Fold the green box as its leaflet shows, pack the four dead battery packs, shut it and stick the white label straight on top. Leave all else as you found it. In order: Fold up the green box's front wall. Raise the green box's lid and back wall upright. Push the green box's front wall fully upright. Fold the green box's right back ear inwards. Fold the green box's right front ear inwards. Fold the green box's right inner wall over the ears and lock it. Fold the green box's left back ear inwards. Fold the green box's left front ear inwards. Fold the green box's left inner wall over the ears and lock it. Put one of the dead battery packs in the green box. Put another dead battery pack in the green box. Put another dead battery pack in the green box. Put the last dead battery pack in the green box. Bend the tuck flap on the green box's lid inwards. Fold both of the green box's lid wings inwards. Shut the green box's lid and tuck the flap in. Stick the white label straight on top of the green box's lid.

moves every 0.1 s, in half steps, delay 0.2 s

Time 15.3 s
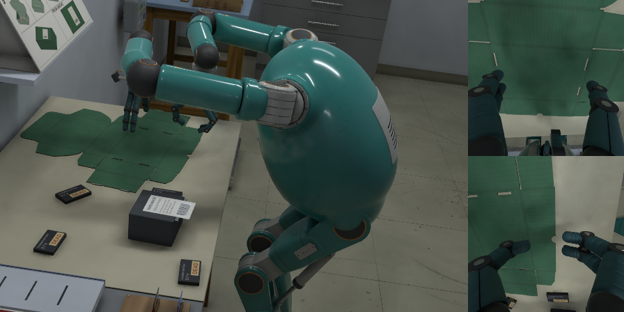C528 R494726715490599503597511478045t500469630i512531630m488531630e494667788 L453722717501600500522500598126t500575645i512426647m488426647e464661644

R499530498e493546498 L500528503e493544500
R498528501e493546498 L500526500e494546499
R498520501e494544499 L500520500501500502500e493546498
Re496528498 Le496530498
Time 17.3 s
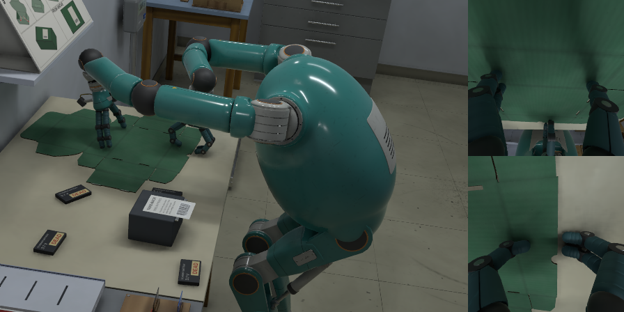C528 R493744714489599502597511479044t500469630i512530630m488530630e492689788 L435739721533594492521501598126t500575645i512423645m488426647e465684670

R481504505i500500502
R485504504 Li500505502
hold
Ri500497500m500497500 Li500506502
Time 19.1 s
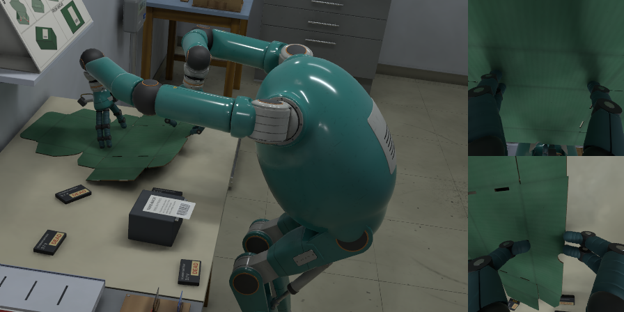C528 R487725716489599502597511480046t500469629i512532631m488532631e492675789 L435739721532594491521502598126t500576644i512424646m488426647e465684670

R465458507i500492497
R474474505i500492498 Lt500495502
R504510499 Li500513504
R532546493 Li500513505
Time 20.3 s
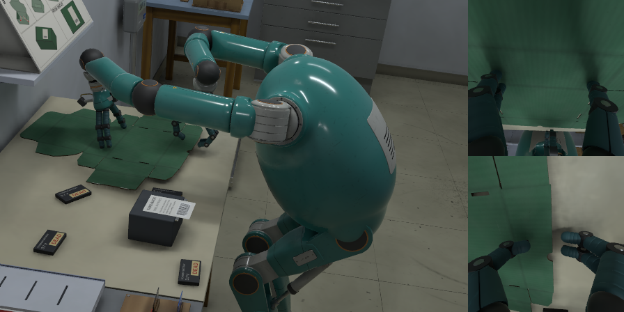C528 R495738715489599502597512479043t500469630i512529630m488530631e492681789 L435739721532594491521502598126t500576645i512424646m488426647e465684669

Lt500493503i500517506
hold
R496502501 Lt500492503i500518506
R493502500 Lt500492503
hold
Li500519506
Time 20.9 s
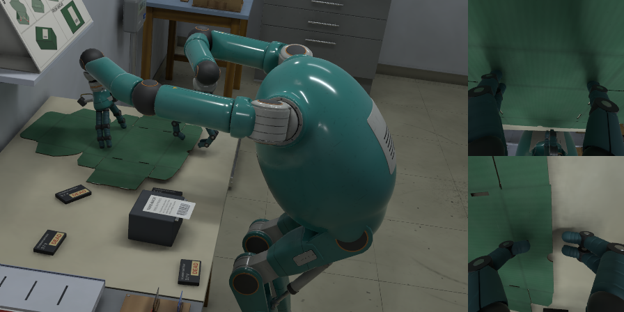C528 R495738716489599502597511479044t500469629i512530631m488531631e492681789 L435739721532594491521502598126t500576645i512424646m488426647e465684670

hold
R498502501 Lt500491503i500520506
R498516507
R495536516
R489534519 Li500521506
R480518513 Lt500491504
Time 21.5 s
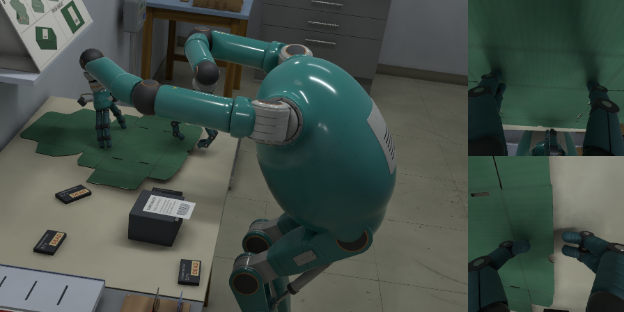C528 R495739716489599502597512479044t500469629i512530631m488531631e492682789 L435739721532594491521502598126t500576645i512424646m488426647e465684670

R481498505502500509500
R486486501505500519500 L498526497i500522506
R490472500505500526500 Lt500490504
R490462500506500528500 Lt500490503
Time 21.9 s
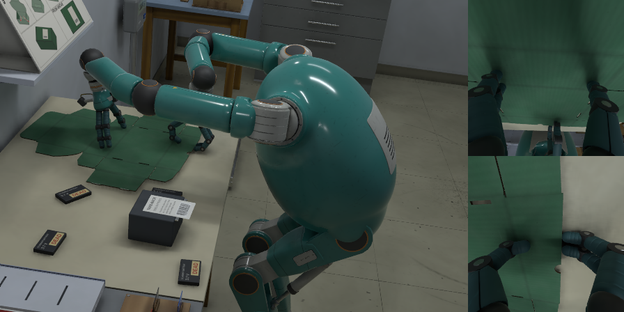C528 R492743719486599502597514479045t500469629i512530631m488531631e493684792 L435739721532594491521502598126t500576645i512425646m488426647e465684669

R484452502508500530500i500498499m500498499 Li500522506
R475446504506500528500m500497499e499442483
R463442508503500520500i500496499m500495499e509426498 Li500523506
R449442512502502509500i500493499m500493499e517436515
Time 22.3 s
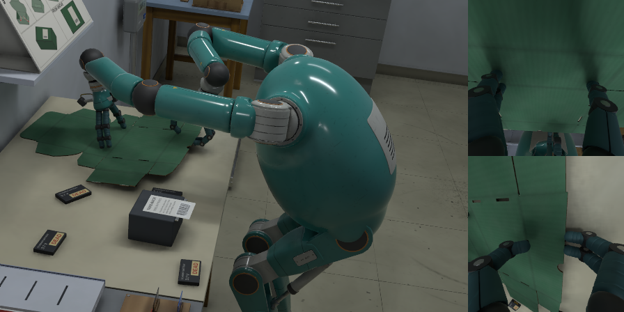C528 R490735719467594507592534481048t500469629i512534631m488534631e492677788 L435739721532594491521502598126t500576645i512425646m488426647e465684670

R440436511i500491499m500491499 Li500523506
R450426511m500494499
R450420511
R444424513
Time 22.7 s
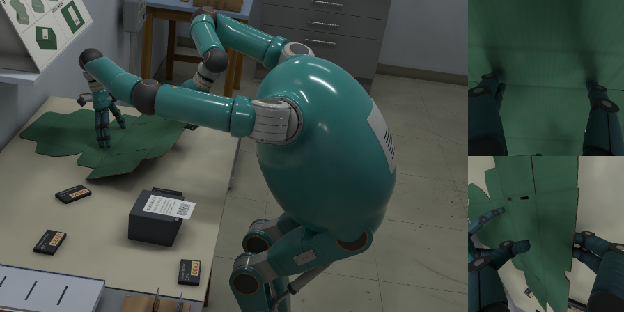C528 R481722721459591509589542481045t500469630i512530630m488531630e494664790 L435739721532594491521502598126t500575646i512425646m488426647e465684670

R437430513m500498500 Li500524506
R431438515m500499500
R425446517i500500499
R421452518i500501500m500500499
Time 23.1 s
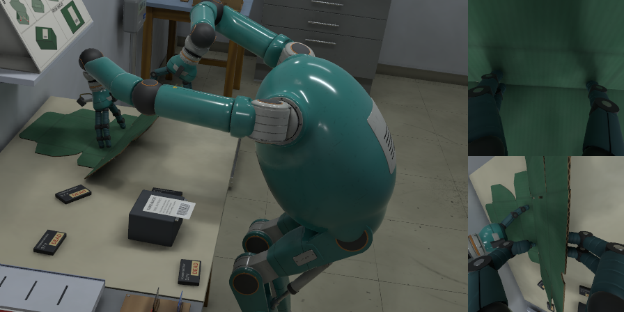C528 R470705723459591509589542481043t500469629i512528630m488528630e498657793 L435739721532594491521502598126t500575646i512425646m488426647e465684670

R428464515
R440476514 Li500525507
R486500501500500503500e503494500
R543522484i500491498m500490498e504496505 Lt500493503
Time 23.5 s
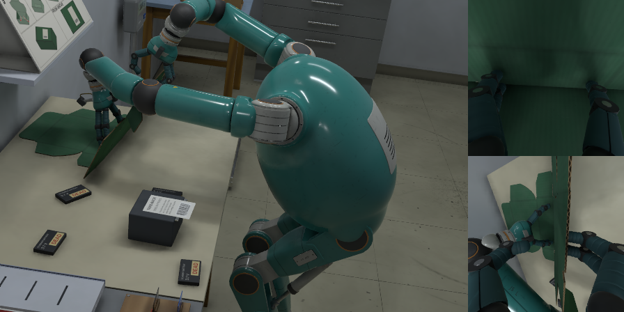C528 R455695727459591509589542481048t500469629i512534631m488534632e498654793 L435739721532594491521502598126t500574646i512425646m488426647e465684670

R587552476i500492498m500490498e500506503 Lt500494502
R603580476i500498500m500498500
R598604480i500501501m500501501 Lt500495502
R588620480i500502501m500503501
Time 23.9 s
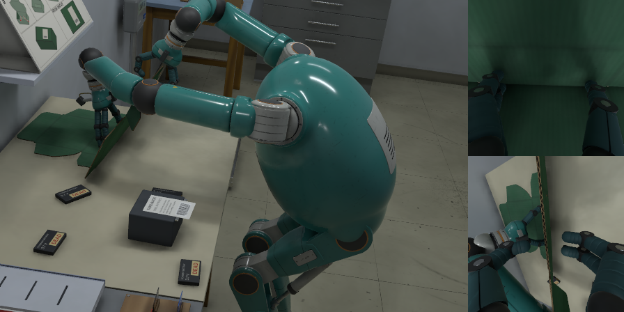C528 R462699725458590509588543482043t500469630i512529630m488529630e499654794 L434739721531595491522502598126t500573646i512426647m488426647e465683670

R559590488
R524540494 Lt500496502i500523506
hold
Lt500496501
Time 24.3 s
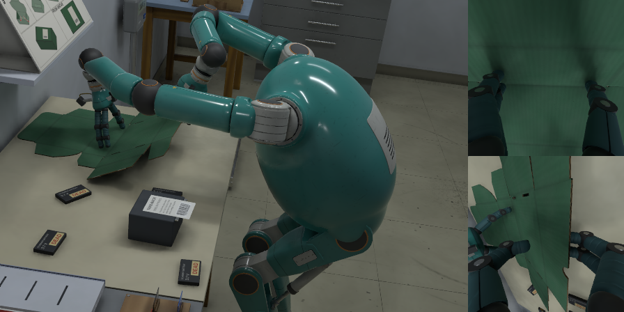C528 R481721721457590509588543481044t500469629i512530631m488530631e494663790 L434739721532594491522502598126t500573646i512427647m488426647e465684669

L504528499t500497501
R498518504500498500500 L501504494504496499500
R499542508500496500500 L496474485505490506500t500497501i500522506
R502548509500496500500 L506460472507490512500t500499500
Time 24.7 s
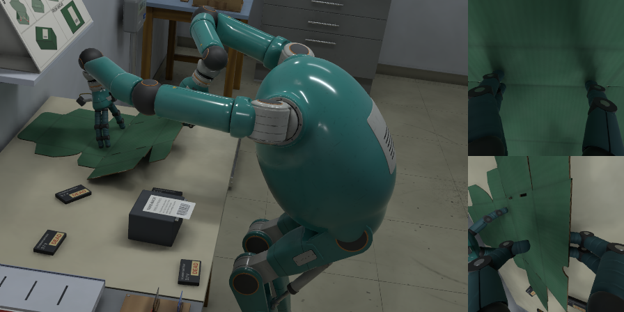C528 R481722721458590509588543481044t500469629i512530631m488530631e494664790 L434739721532594491522502598126t500573646i512427647m488426647e465684669

R504538505500496500500 L524464459508496517500t500503499i500496499
R502530503 L535478450506500518500t500504498i500483495
R501528504500498500500 L537484449505500519500i500480494
R501520504 L540500444504498525500t500502499
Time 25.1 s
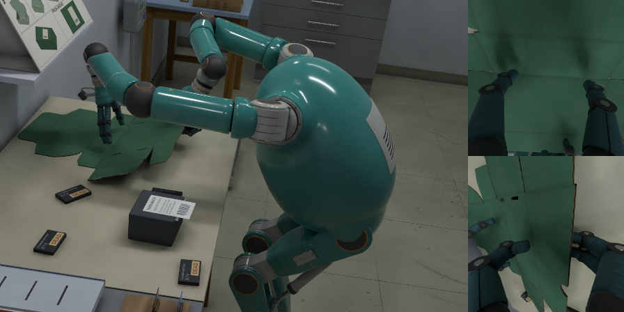C528 R482730722458590507589543484044t500469629i512530631m488530631e494670792 L436733715523597495517501599118t500572647i512447652m488426647e462680654

R501508502 L547518436505500529500
L539534452505500519500i500497499
L523542480503500508500
R491494502 L508542497i500499500
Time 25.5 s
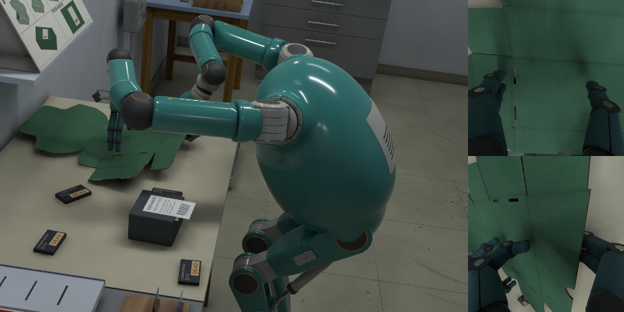C528 R482734723458590507589543484044t500469629i512530631m488530631e494672792 L445732702503600499517501599126t500575645i512428647m488426647e463678631

R481484505 L503538500
R471474505502500509500i500499499m500498499 L502536499
R462470504505500519500i500497498m500496498 Lm500504502
R458474505504500525500i500495498m500494498
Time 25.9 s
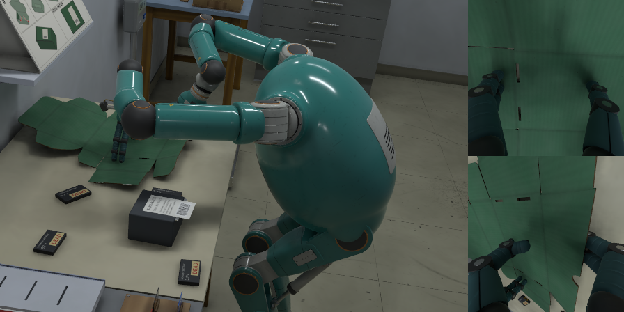C528 R480732724457590507589544485048t500469629i512534632m488534632e494671793 L447738700499600500516500599126t500575645i512426647m488423645e464681627

R456482506503500523500i500493497m500493497 Lm500505502
R455490507503500523500i500492497m500492497e500488497 Lm500505502
R455498507503502520500i500492497m500491497e500496497 Lm500505502e500510497
R458506505501502512500i500494498m500491497 L503518498t500498501m500505502
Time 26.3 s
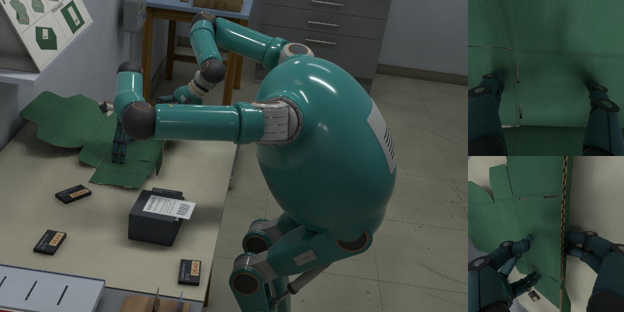C528 R472728725443581509580558487048t500469630i512533631m488535631e494668793 L447739700499600500516500599126t500577645i512426646m488424646e464682627

R460514508i500496499 Lt500497501
R465520507499500496500i500500501m500493499 Lt500497502i500502501
R472520506497500490500i500503502m500493500 Lm500506503
R479516506497502490500i500504502m500495501 Lt500496502
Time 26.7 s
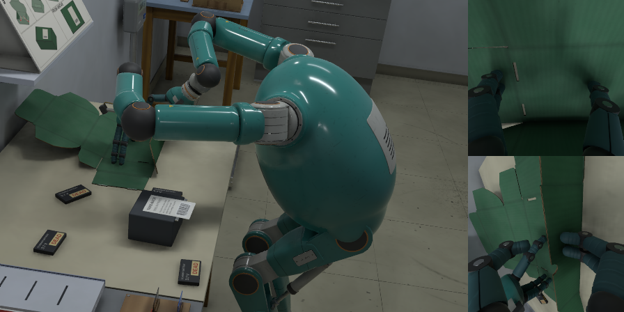C528 R465729726437577510576564487043t500469629i512527629m488531629e494670793 L447740700499600500516500599126t500577645i512425646m488425646e464682627

R485512504500502493500m500497502 Li500502501
R494506502 Lt500495502
R503496500i500502500m500500502 Li500503501
R513488500500500497500i500501500m500501502 Lm500507503
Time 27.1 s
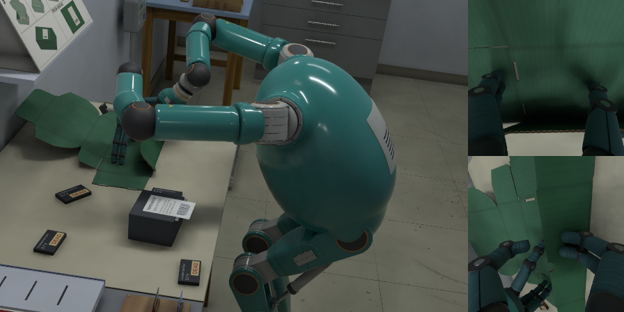C528 R461733726443581509580558486042t500469629i512529630m488526629e495671795 L447740700499600500516500599126t500577645i512425646m488425646e464682627

R522484496m500502502
R531486494499500488500m500503502 Lt500495502i500503501m500507502
R535492493497500480500 Lt500494502
R534500494495500471500m500503501
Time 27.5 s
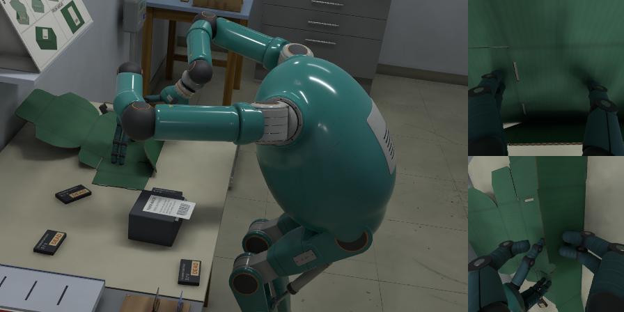C528 R464730726444582509581557486043t500469630i512531631m488527630e495669795 L447740700499600500516500599126t500577645i512425646m488425647e464682627

R532508496494500466500m500502500 Lm500508503
R528512496494502466500 Lt500493502i500504502
R524512494494500469500
R514510495497500480500m500500499
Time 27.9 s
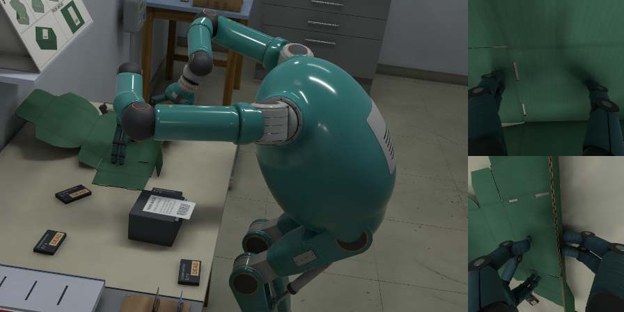C528 R472730725461592506591540485045t500469629i512531631m488530632e496669796 L447740700499600500516500599126t500576645i512425646m488425646e464682627

R504506499 Li500505502
R500502500500500497500 Lt500493503m500509503
hold
Rt500503500i500498500m500498500 L503518498500502497500m500510504
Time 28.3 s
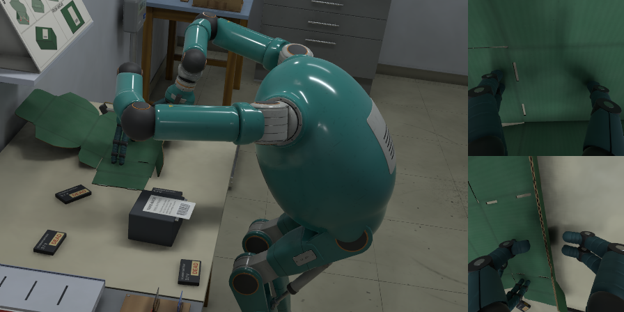C528 R476732724475597504595525484045t500469629i512531631m488531631e496671796 L447740700499600500516500599126t500576645i512425646m488425646e464682627

R487504510499492496500t500511500i500490500m500490500 Lt500492504i500505502
R473510521499480488500t500513500i500488500m500488500
R483514518498482484500t500511500i500488500m500488500 Lt500491504
R508512507498492484500t500501500i500495500m500495500
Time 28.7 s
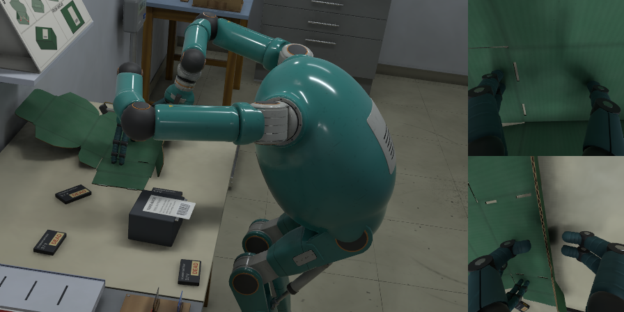C528 R475732725477597503596523486040t500472630i512529631m488528631e496671797 L447740700499600500516501599126t500576645i512426647m488425646e464682627

R513508500500498490500t500498500i500495500m500501500 Li500505502
Rt500498500i500495500 Lt500491503m500510503
R502502499t500502500i500495500
Rt500504500i500495500
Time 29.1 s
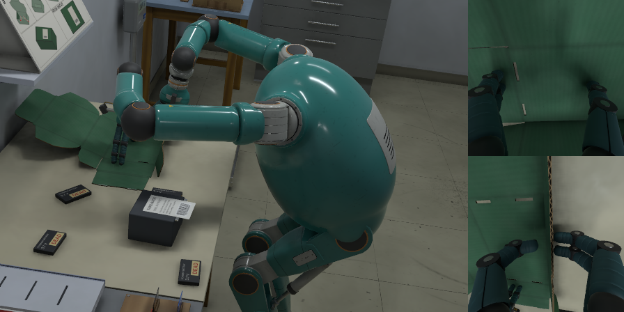C528 R475734727487599501599513494022t500479630i512519631m488519631e497673800 L447740700499600500516500599126t500576646i512426647m488425647e464682627

Rt500505500i500495500
Rt500505500i500495500 Li500506502
Rt500504500i500495500
Rt500503500i500499500 Lt500490503m500511504
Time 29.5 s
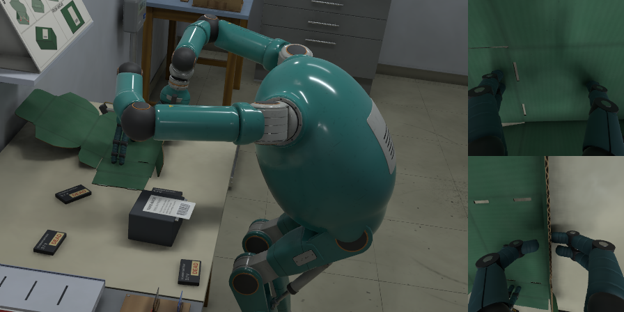C528 R476734727487599501599513494018t500482630i512513631m488521631e497673800 L447740700499600500516500599126t500576645i512426647m488425646e464682627

Rt500503500
Rt500503500
Rt500504500
hold
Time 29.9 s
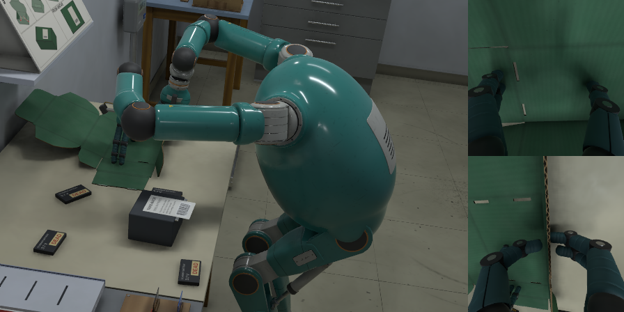C528 R476734727487599501599513494012t500487630i512511631m488521631e497673800 L447740700499600500516500599126t500576645i512426646m488425646e464682627

Rt500503500
Rt500503500
Rt500503500 Li500506502
Rt500503500 Lt500490504
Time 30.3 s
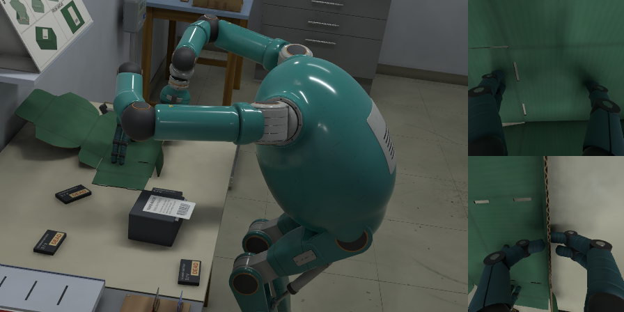C528 R476734727487599501599513494009t500490630i512511631m488521631e497673800 L447740700499600500516500599126t500575645i512426646m488425646e464682627

Rt500499499i500499499m500499499
Rt500503497i500495497m500495498 Lm500512504
Rt500508493i500490495m500490496 Li500506502
Rt500512490i500487492m500488494
Rt500511492i500488493
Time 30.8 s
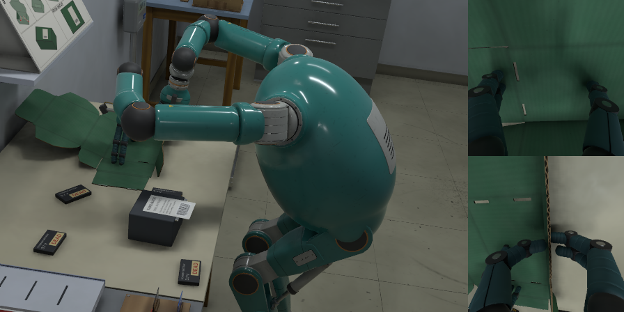C528 R476734727487599501599513494005t500493628i512510631m488519630e497673800 L447740700499600500516500599126t500575645i512426646m488426646e464682627

Ri500487493m500494498
Rt500511493i500486493 L502498499
L502470499t500491503i500507502m500511503
R511502504500502500500t500512492i500485492e504492505 L508460497502478499500t500491500i500510500m500509500
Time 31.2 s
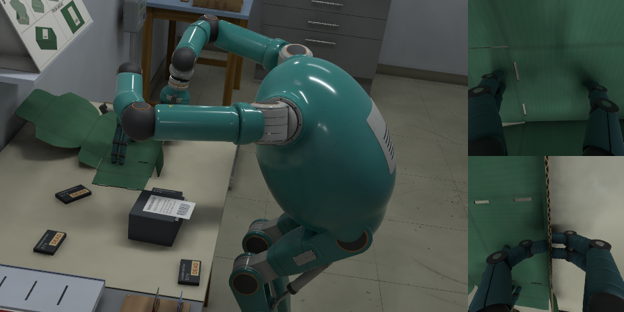C528 R476734727487599501599513494000t500495628i512510630m488511626e497673800 L447740700499600500516500599126t500575645i512426646m488426646e464682627

R526502510500508500500m500495498 L518468491500446500500t500494497i500509498m500505497
R534502512499512498500 L526482488500430500500t500495497i500508498m500504497
R535502513499514498500 L526486488500426500500t500496498i500502499m500499498
R537502515502514499500 L521488484501424494500t500500499i500502500m500502499e507488480
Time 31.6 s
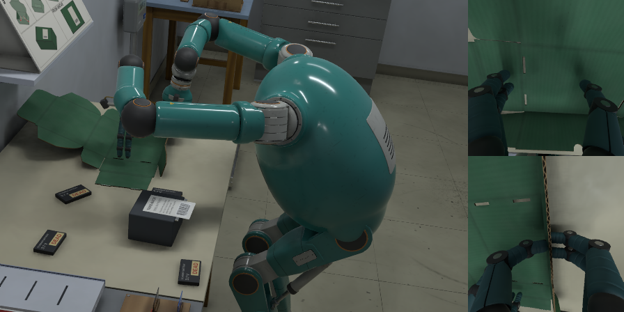C528 R478734728487599501599513491000t500495628i512510631m488512627e498672801 L449733699500600500497500600108t500564647i512438648m488439649e465678626

R537504515502514499500 L514494479503426490500t500499500e509488475
R526504510499510498500 L505500471505428484500t500501500i500503500m500502500
R511506504 L499506463509430475500t500488502i500511501m500510501
R500508500 L494510459512432473500t500498500i500501500m500499500
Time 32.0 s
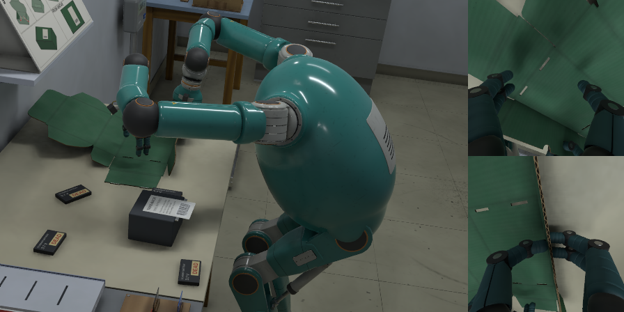C528 R486734731487599503597514480000t500495628i512509631m488512628e500672805 L454731694504600502438501579102t500561645i512441647m488442646e467676618

L493512458512432473500i500498500m500499500
L495512464510440477500
L495510471508452481500
L497506482506470488500
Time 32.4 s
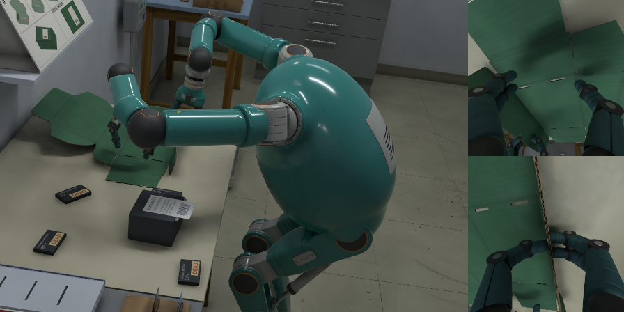C528 R487734731487599502597514479000t500495628i512509631m488512628e500672805 L453732687518597515410510543095t500557646i512445647m488444647e471678609

hold
hold
L500500500500500500500
hold
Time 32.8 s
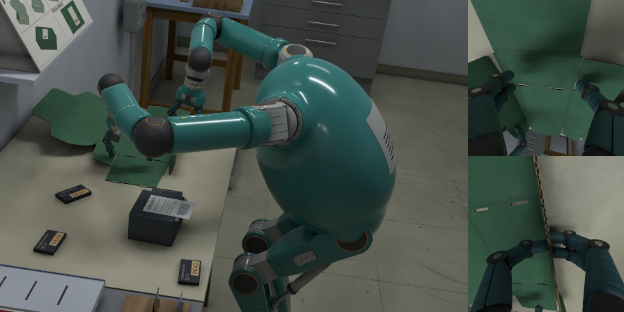C528 R487734731487599502597513479000t500495628i512509631m488512628e500672805 L453734683522595524404517521099t500559646i512442647m488443647e475679603

Rt500512492m500493496 L506500495500496500500
L526500485500486500500
R500510500 L544500479500480500500
L555500483
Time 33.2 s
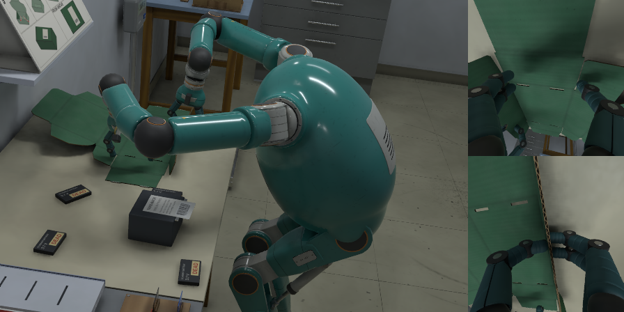C528 R487734731487599502597513479000t500495628i512509631m488512628e500672805 L454734682522595524403517518099t500559646i512442647m488443647e476679602

L558502493
L555502503e513488485
L551500511e505490494
L549500521e495496504
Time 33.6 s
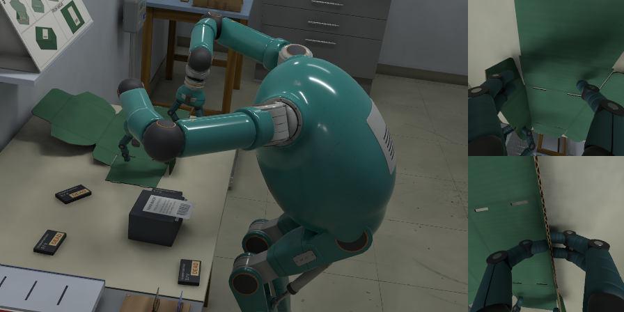C528 R487734731487599502597514479000t500495628i512509631m488513627e500672805 L466734679519595526402517511099t500559646i512442647m488443647e481676595

L544502527m500496500
L530502530m500495499
L516502521m500493499
L499500498m500493499
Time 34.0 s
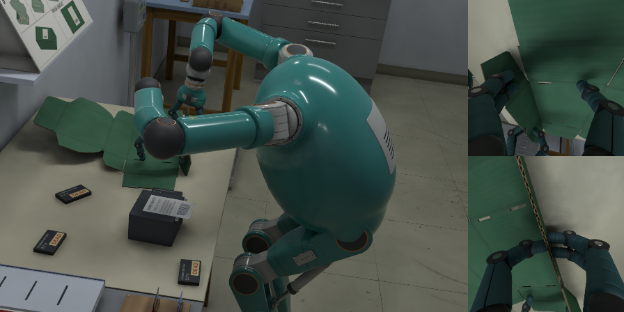C528 R488734731487599502597513480001t500495628i512509631m488516628e500672805 L477734684519595526402517511098t500559646i512442647m488446647e480676596

L479498476m500492499
L456490453500498500500m500493499
L437476448501498504500t500493500i500505500m500506500
L425456465503498523500t500487500i500511500m500512500
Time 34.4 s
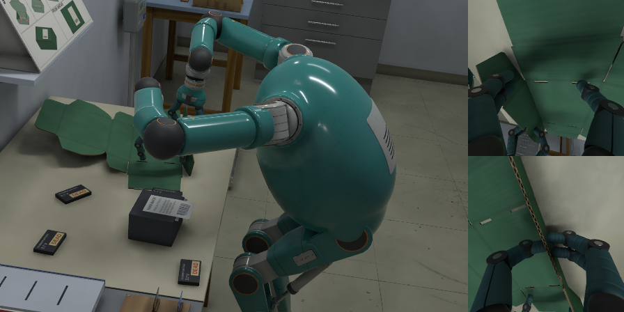C528 R487734731487599502597513480001t500494628i512509631m488516628e500672805 L474733681520595526402517511101t500559646i512442647m488440646e481675595

L421442485506492534500i500511500m500513501
L424446496510482525500i500511498m500513499
L427462501514470512500i500512492m500512493
L434482506521454491500t500498499i500505497m500510492
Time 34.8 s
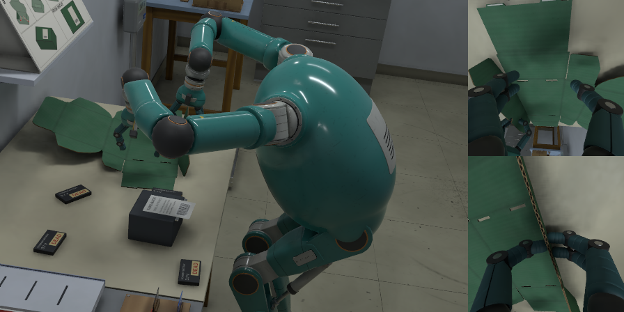C528 R487734731487599502597513480000t500495628i512509631m488515628e500672805 L458723675503595530400501506080t500547646i512452647m488450647e487671590

L438494508528442474500t500496496i500505494e500502500
L441500508530440467500t500493492
L442502510531440468500t500498501i500506496m500503499
L443502511530440470500t500503502i500500499m500500499
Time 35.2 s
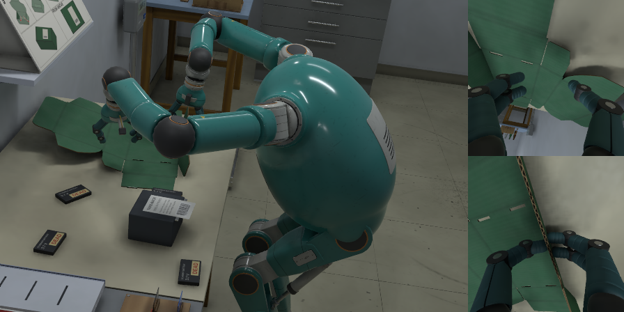C528 R487734731487599502597513480000t500495628i512509631m488515628e500672805 L443719676499589545405513471065t500544644i512461641m488462639e488671589

L442502510528438468500t500498498m500501500
L443502511530440467500t500493497i500502500m500503500
L446506512530442470500t500498497i500499500m500499500
L453516514528446474500t500500498
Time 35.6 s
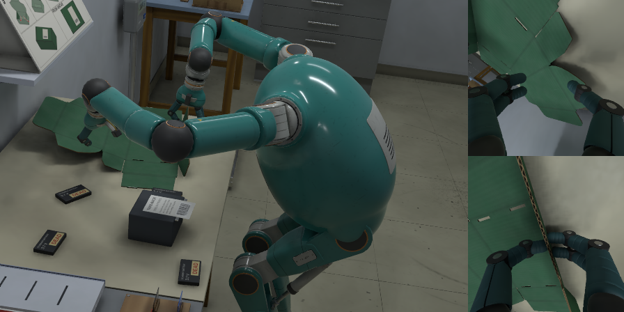C528 R487734731487599502597513480000t500495628i512509631m488515628e500672805 L431719679494578563434544439062t500541642i512463639m488463638e487674589

Rt500513491i500487493 L463530518521456479500t500501497m500498500
L481544522511476489500
L493544520
L499526511
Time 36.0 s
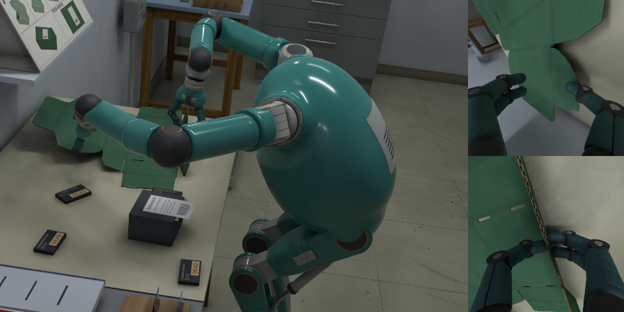C528 R487734731487599502597513480000t500495628i512509631m488515628e500672805 L421723683484568572469566431059t500539638i512462639m488462638e486677590

L500510503500500500500
Lt500501500
hold
hold
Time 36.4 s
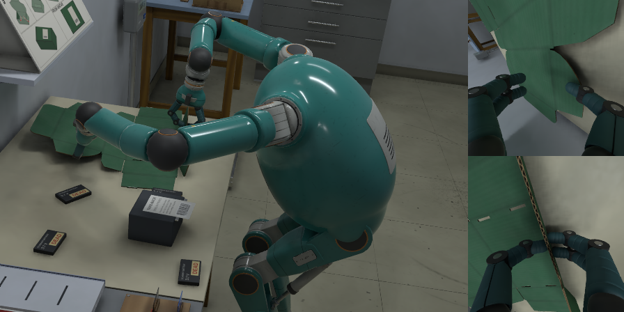C528 R487734731487599502597513480000t500495628i512509631m488515628e500672805 L421728685483567572470566431059t500538637i512462639m488462638e484680591

R497506500 L498478494
R497504500 L497460490
R497504502500504500500 L498470491
R497504502500506500500 L499492498
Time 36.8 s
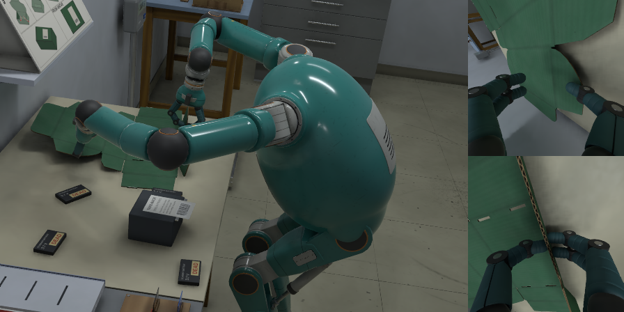C528 R487734731487599502597513480000t500495628i512509631m488515628e500672805 L421725684483567572470566431060t500539637i512462639m488462638e485679591

R495504504500506497500 L496506505500502500500
R495504504499506498500 L494512512500504500500
R494504505500508500500 L491516515500506500500
R496504505500508500500 L491516515500506500500
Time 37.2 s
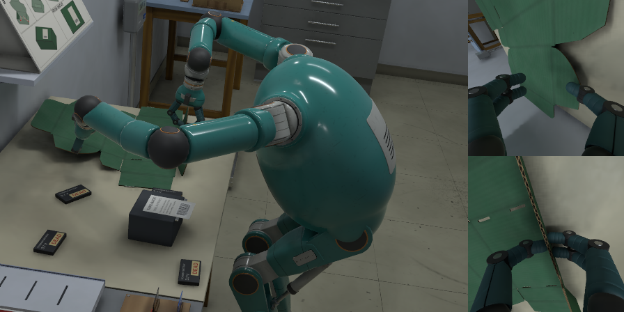C528 R487734731488599503596513476000t500495628i512509631m488515628e500672805 L420724684483567572469566432060t500539637i512462639m488462638e485678591

R497506502 L491514512500504500500
R498508501 L493512510500504500500
L496508508
L498504504
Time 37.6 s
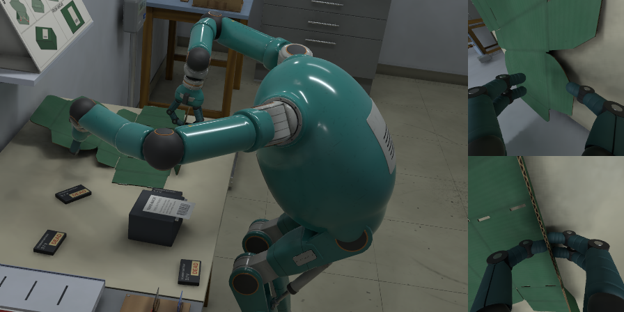C528 R486734732487599503595513473000t500495628i512509631m488515628e500672805 L419727687486567573466566433060t500539637i512462639m488462638e482681594

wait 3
Ri500487493m500489494
L497500500
hold
L498500501
